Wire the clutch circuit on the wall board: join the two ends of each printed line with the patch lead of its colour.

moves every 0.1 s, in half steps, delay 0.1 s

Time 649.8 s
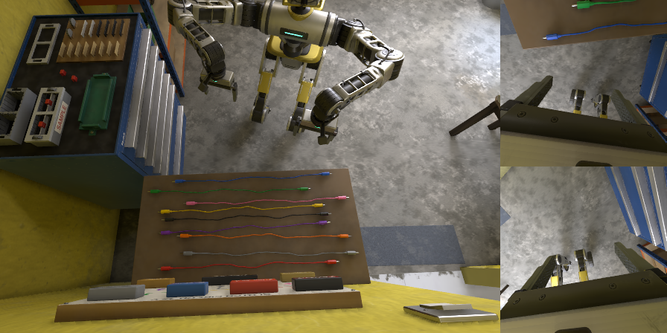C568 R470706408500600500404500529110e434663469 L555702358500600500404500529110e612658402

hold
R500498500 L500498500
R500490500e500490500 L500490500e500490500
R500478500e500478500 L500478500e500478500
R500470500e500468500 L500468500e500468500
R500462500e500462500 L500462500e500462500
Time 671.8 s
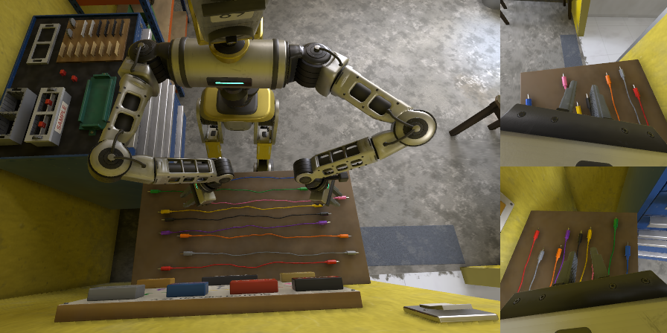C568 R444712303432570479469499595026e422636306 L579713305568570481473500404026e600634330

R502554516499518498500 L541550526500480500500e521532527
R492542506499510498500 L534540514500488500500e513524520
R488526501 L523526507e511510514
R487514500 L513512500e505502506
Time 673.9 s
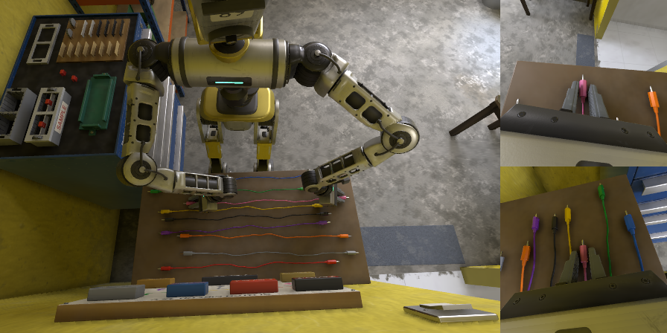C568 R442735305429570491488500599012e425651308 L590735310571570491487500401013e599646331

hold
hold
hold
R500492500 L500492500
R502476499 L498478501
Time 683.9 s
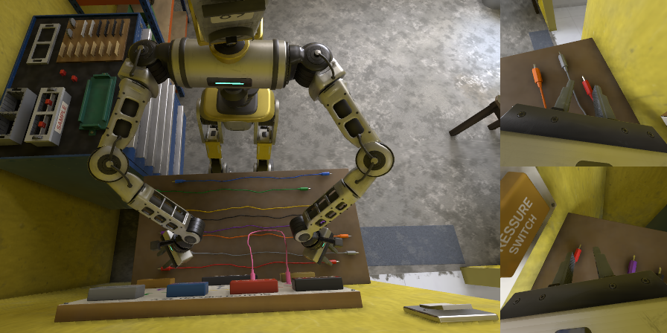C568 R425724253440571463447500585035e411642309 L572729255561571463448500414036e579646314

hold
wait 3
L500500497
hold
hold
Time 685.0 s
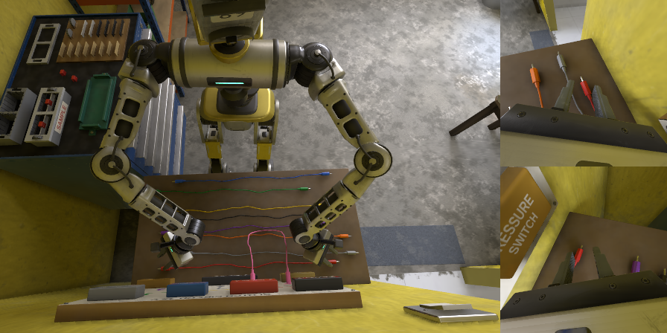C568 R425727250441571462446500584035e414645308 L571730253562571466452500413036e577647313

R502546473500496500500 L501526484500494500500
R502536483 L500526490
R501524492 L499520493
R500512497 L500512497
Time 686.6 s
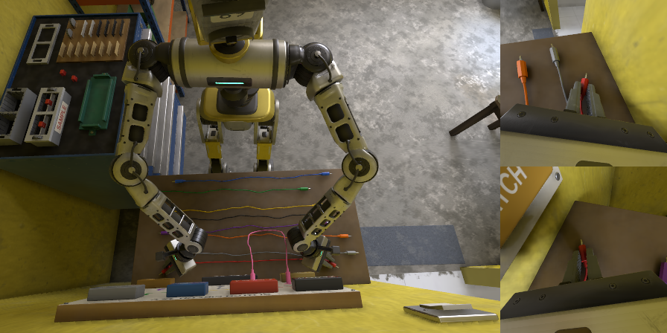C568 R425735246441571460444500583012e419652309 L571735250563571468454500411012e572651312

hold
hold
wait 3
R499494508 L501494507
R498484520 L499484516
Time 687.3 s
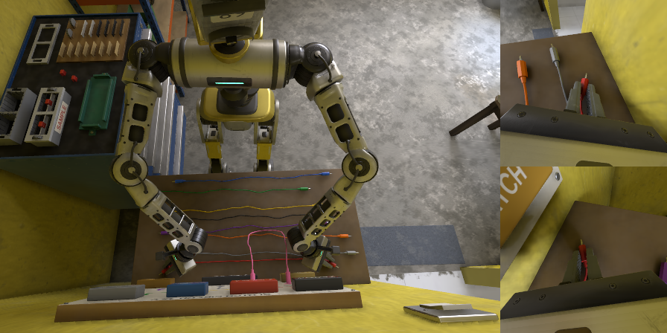C568 R425735247441571461445500583012e419651309 L571735251563571468454500411012e573651312

R499470538 L500470536
R499462561500500500500 L498464560
R499468580 L498468582
R498478595 L499476600
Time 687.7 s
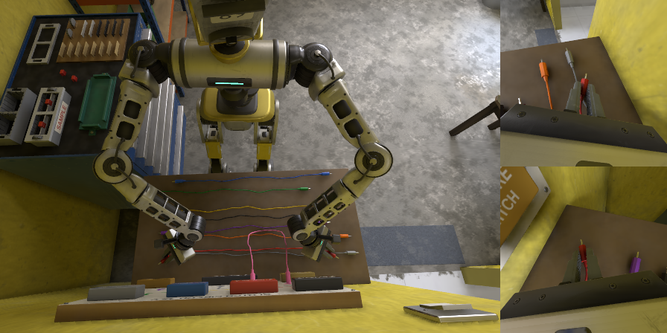C568 R425729256442571460444501583012e412646309 L571729260562571467454500411012e579647314

R497484604 L498484608
R498484608 L497486606
R501480606500498500500 L496480602499502498500
R505470598500494500500 L494472591498506501500
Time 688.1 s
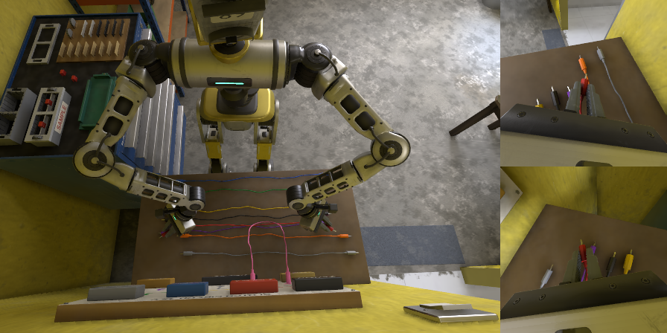C568 R425724282442571460443501582012e401640312 L569724286562571466453499412012e591643322

R515452575496488498500 L489456557495512504500
R526434546495482496500 L481440518491518505500
R541422511494478495500 L472428474489526506500e518458514
R555418480492474493500 L464426444487530510500e513450510
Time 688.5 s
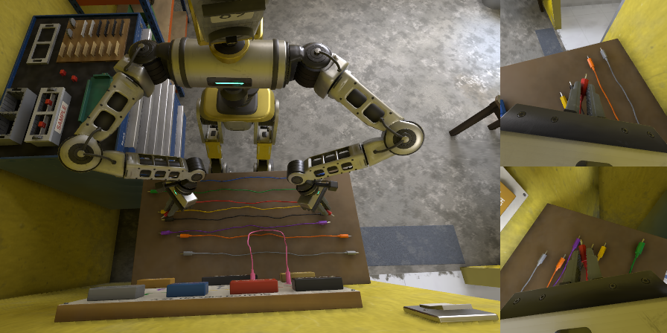C568 R429713293448571452435504576012e398636313 L566714293556571457444494417012e596639326

R569422462491470492500 L459428431487530513500e513458510
R577426455491470492500 L454432427485532514500e511466514
R582430456493472491500 L453438433484532515500
R585434456491472489500 L451440440485530517500
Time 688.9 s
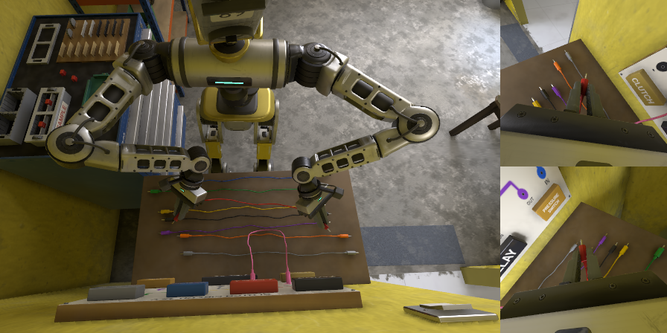C568 R447694284467570437420514558012e401622312 L556697276534569436426478436012e600629330

R587438455493470488500 L451440447486530518500
R590440456494470489500 L450442452488530520500
R592442456494472489500 L451444460489528521500
R592446456494472489500 L452444464489528521500
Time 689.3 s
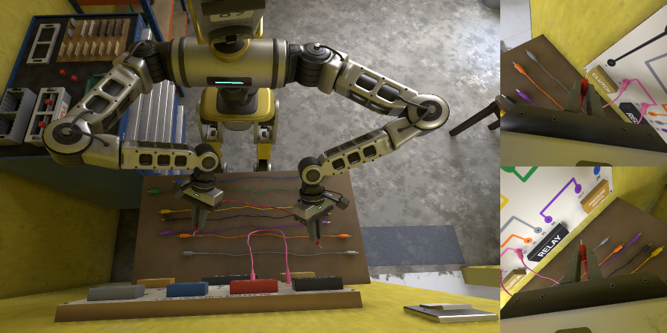C568 R464683276485569429411522541012e405617311 L546686266512566426419464454012e602626333

R592446456495472486500 L453444468490528523500
R595448456496472485500e529478498 L454444473490530523500
R595450456497472487500e530482497 L456446479493530523500
R594454458497472490500 L460448481494528525500
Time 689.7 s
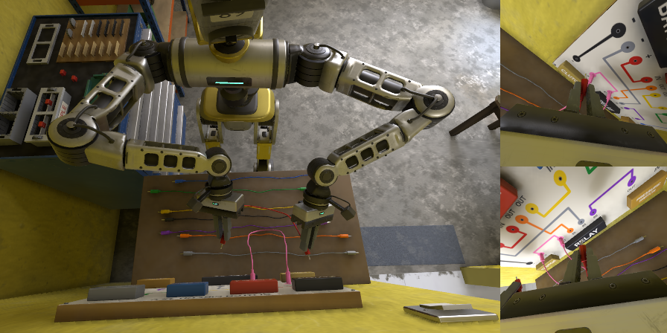C568 R484671266506567426408532521012e411612310 L536674260485560421419447475012e605624338

R589458458499474488500 L461450482496528524500
R584462458499474488500 L465452481496526521500e505484509
R568468457499478488500 L471460479498520517500e496480498
R552476457498484491500 L478470474498516514500e490482490
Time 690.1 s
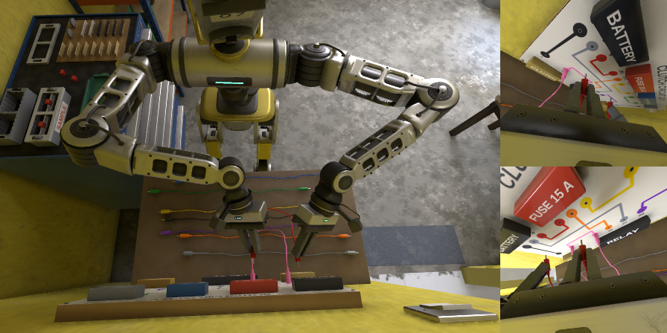C568 R505661256528565429408540501012e420611309 L528662255459552426426433494012e606620340

R532488460499492496500 L488484469500510510500
R516494465500496497500 L495490468499506506500
R505498474 L499496476
R499500483 L499500486
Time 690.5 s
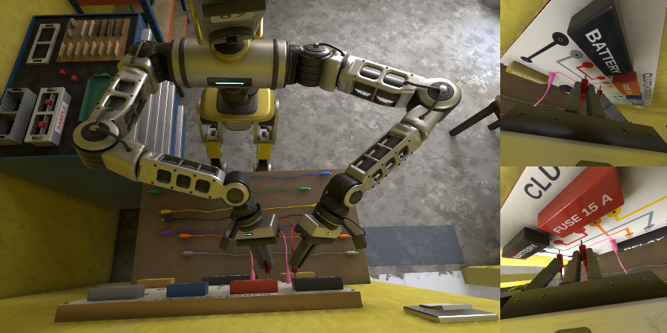C568 R510659249532564430410542497012e424613308 L526660249452550428430429498012e604618338

L501500494
L502500499
hold
hold
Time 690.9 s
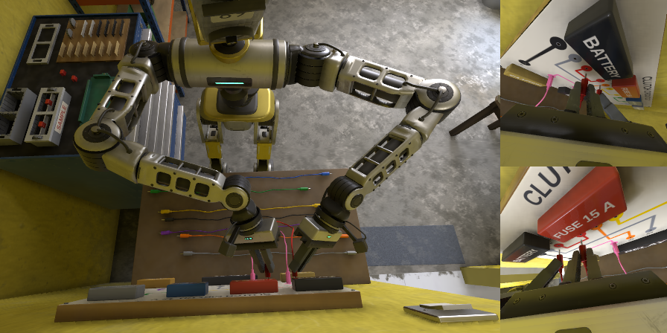C568 R510659248532564430410543497012e424613308 L526659248452550428429429498012e603618337

hold
hold
hold
hold
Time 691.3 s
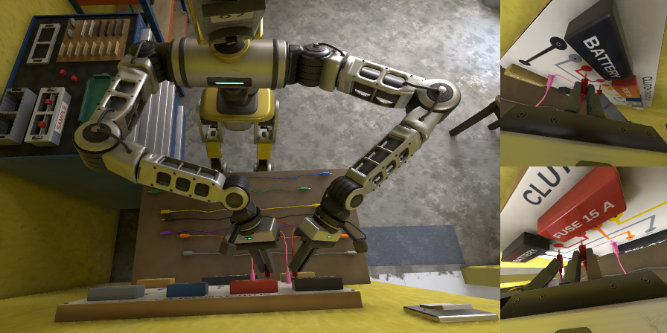C568 R510659248532564430410543497012e424613308 L526660248452550428429429498012e603618337

hold
R499500493 L499500493500498500500
R499500486498498501500 L499500486
R501502482 L499502483
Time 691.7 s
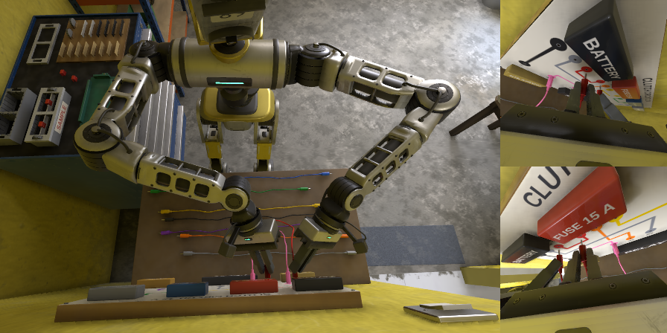C568 R510659246532564430409542497012e424614308 L526660246453550427429429497012e603618336

R501502482500500500500 L501500482
R500500480 L502500480
R498500481 L503500478
R498500484 L502500483
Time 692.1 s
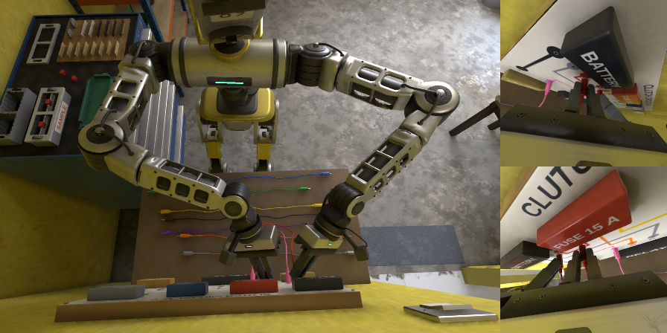C568 R510660243533564431409542496012e425614307 L526660243453550428429429497012e601617334

hold
R497500490497502500500
hold
hold
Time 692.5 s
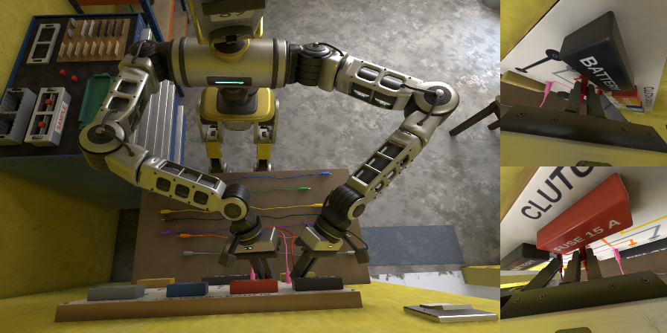C568 R510660243533564430409542496012e426615307 L526660243452550428429429497012e601617334

R495500481 L504500482497496500500
R494500472497502500500 L505500474
R493502468 L507500469
R491502466496504501500 L508500471
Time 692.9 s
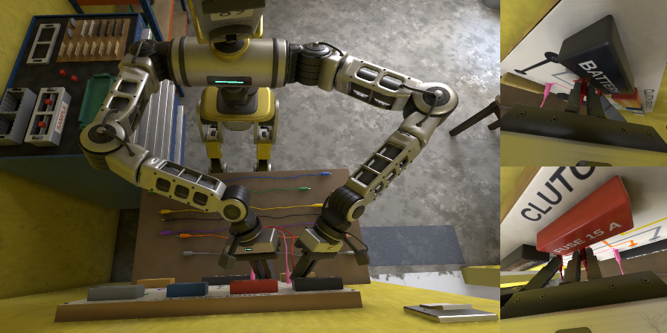C568 R510660242533564431410542496012e426615307 L526660242453550427429429497012e600617333

R491502469 L508500468497496500500
hold
hold
R496500488497502500500 L505500486497496500500
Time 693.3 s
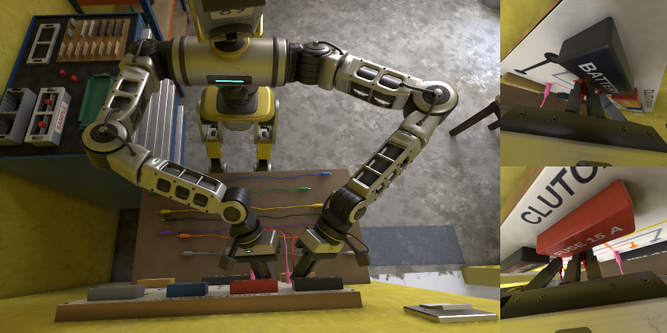C568 R510660241533564431409542496012e426616307 L526660242452551428429429497012e599616332

R498500501500502500500 L501500502497498500500
R500500503 L500500503
L500500503
R498500501
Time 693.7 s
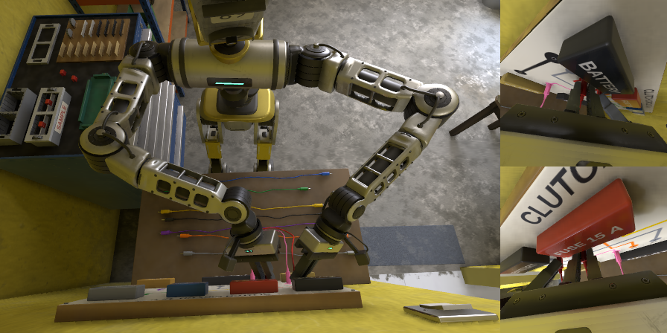C568 R510660241532564430409542497012e426615307 L526660242453550427429429497012e601617333

hold
R498500501500500500500
L500500503
R500500503500500500510 L500500503500500500510
hold
R498498504 L502498506500500500509
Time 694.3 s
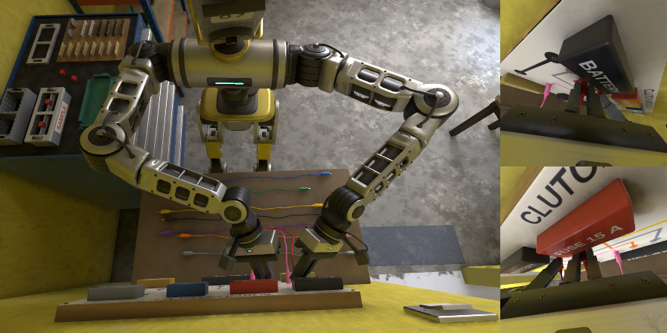C568 R510660241533564430410542496022e426615307 L526660242453550427429429497012e601618333

R496492508 L503496510
R490488520500502500500 L513492523502498499500
R481486535500506503500 L523490536500494497500
R468498540501514504500 L530504542501488492500
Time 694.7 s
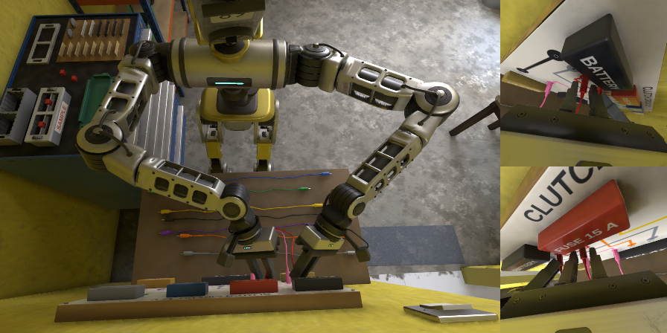C568 R509658244532564430409542497022e424614308 L527659244454550427429429497021e602618335

R457516539501522507500 L536520540503480488500
R449534535502528509500 L540536532503474485500e514512517
R445546527502532509500 L543546522502472483500e504508505
R443550521503534510500 L542550518504470482500
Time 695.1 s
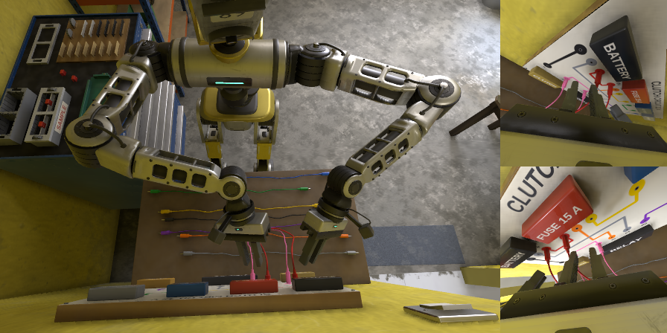C568 R500661252518565426408538511022e421611309 L535662253468554422425436486021e606620341

R442554520503534510500 L542552518506468482500
R440554521503534510500 L544552517506468482500
R440554524504534512500 L545554518508470484500
R440554524506534511500 L547556522509470483500
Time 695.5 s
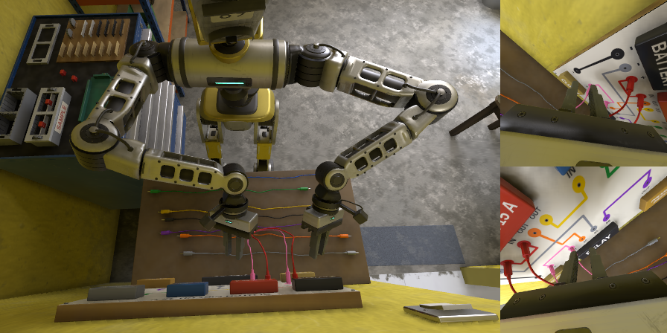C568 R487672256495567426411531535022e422614308 L544674257494560420423447466021e606623339

R441556525506534508500 L548556523509470483500
R440556524506534508500 L548556523511468484500
R440556527507534509500 L548556523512468486500
R440554527506534508503 L550556525512470486503
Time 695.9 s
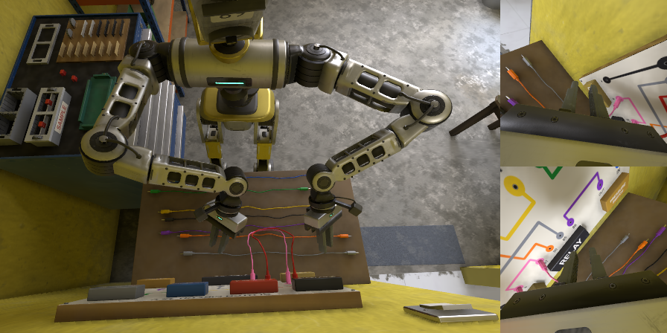C568 R474685262472569433421523557022e423619307 L555686262520564426427459445021e603626335

R441554525506534508500 L550556525513470487500e482512476
R443554524508534507500 L547556524514468489500e479510473
R446554525509534505500 L544554521514468489500
R450554524509534505500 L543554522514468489500
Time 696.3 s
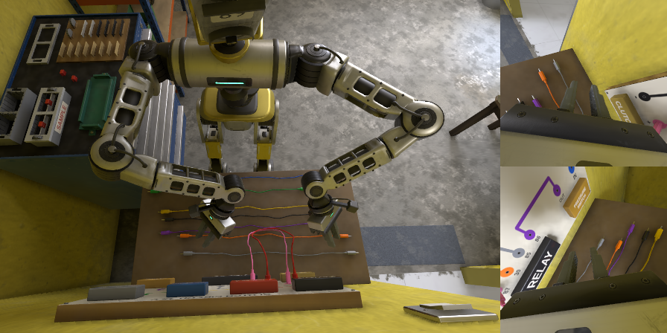C568 R461696267452570446437516576025e423627306 L565698267542568440439472426024e600628330

R454552523509532505500 L540550522515470491500
R458550520509532505500 L538548519517470492500
R464550518508534504500 L534546514517468492500
R467552516508532504500 L533548513517470492500
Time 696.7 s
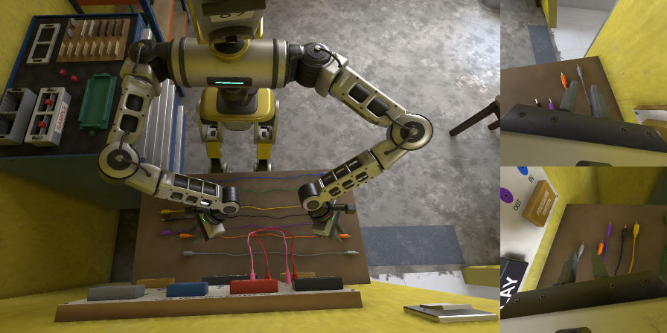C568 R450708272438570465458508590025e423635306 L574709272559570460457485411024e595633325

R468552515510530503500 L533548510516472495500
R470550511508526501500 L533546507513476497500
R471544505504518499500 L531540504509484498500
R476532501503510500500 L526530500506492498500
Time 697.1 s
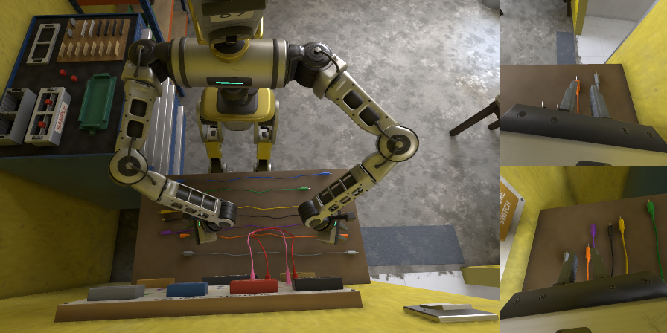C568 R443719275431571485480501598025e424644307 L582719274568571482477497403024e590639321

R483518501 L517518499502496499500
R492508499 L509510498
R496502498
hold
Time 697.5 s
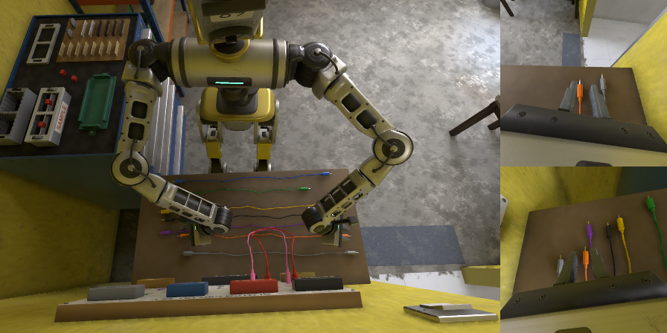C568 R439724275430571489484500599025e423647307 L586724274569571486481500402024e589641320

R500500500
hold
R500510497500500500508 L501508502500498500500
R498524491500498500500 L503524500500496500500
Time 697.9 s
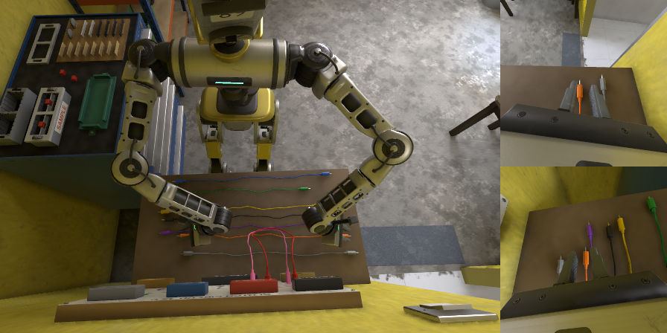C568 R439724275430571489484500599025e423647307 L586724274569571486481500402024e589641320

R497536490500498500508 L503538500500496500500
R498540491500498500500 L503546500
R501534494 L503542500500498500500
R499522498 L500530500
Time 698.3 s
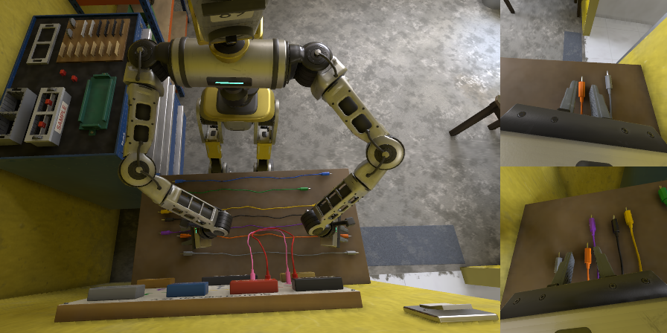C568 R439732273430570488483500599037e425651308 L586733274570571488484500401024e587646319

R500512500 L500516500
hold
hold
R502498499500500500478
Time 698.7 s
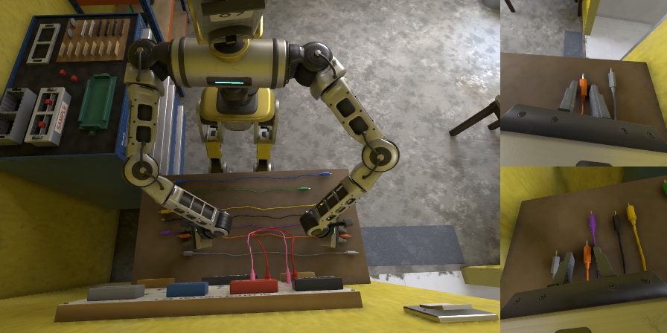C568 R439734273430571488483500599037e427653309 L586735274570571489484500401024e585648319

hold
hold
hold
R500502500 L500502500500500500476
